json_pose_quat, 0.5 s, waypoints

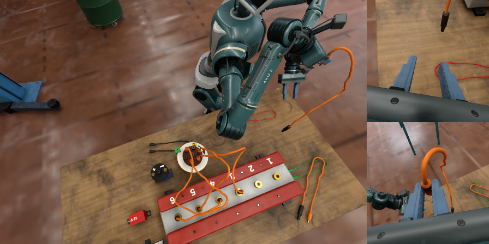R 317 -283 1288, 77 34 -54, 40 -92 0, 14. L 375 -164 924, 28 -68 -68, -95 -31 -7, 37. Base. Camera 59 -799 1711, -19 39 -90, 95 32 -7
{"right": {"position": [0.317, -0.283, 1.288], "rotation": [0.097, -0.859, -0.180, -0.469], "gripper": 0.014}, "left": {"position": [0.375, -0.164, 0.924], "rotation": [0.209, 0.733, -0.548, 0.344], "gripper": 0.037}, "base": [0.000, 0.000, 0.000]}

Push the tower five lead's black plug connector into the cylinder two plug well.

{"right": {"gripper": 0.000}}
